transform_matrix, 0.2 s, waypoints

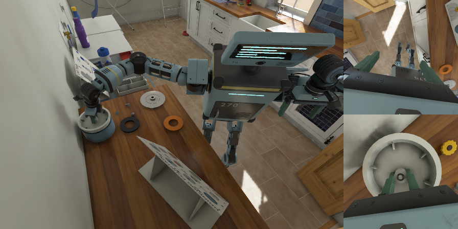R 221 -810 106, 3 -21 -98, -99 -11 -1, 30. L 320 147 345, 0 0 -100, 0 -100 0, 110. Base. Camera 845 -301 868, -67 -7 -73, -9 100 -1
right matrix: 0.107 -0.994 0.028 0.221 -0.972 -0.110 -0.208 -0.810 0.210 -0.005 -0.978 0.106; gripper: 0.030
left matrix: 1.000 0.002 0.000 0.320 0.002 -1.000 -0.002 0.147 0.000 0.002 -1.000 0.345; gripper: 0.110
base: 0.000 0.000 0.000

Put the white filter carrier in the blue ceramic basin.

right matrix: 0.112 -0.993 0.029 0.221 -0.972 -0.115 -0.207 -0.810 0.209 -0.006 -0.978 0.101; gripper: 0.000
